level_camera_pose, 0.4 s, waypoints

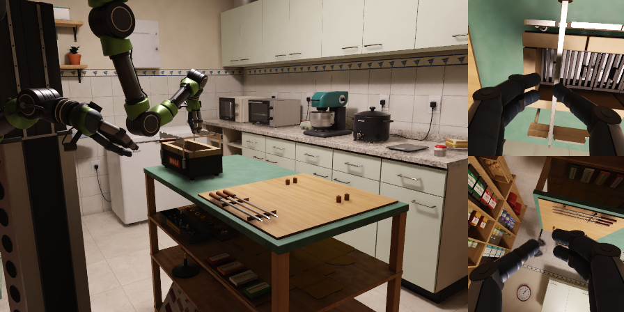R -259 151 871, 76 60 25, -53 34 78, 15, tips 0 -17 145, 12 16 146, -12 16 147. L -187 215 1666, 6 99 -9, -50 11 86, 13, tips 0 16 145, 12 -15 147, -12 -15 147. Base. Camera 440, 0 20 98, 100 2 0
R435538468576560525447534578015t500500500i500500500m500500500 L453554667506599491450511586013t500500500i500500500m500500500 B500500500

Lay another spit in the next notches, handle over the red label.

R435538468576560525447534578016 L468551636501599489495511599013t500499500
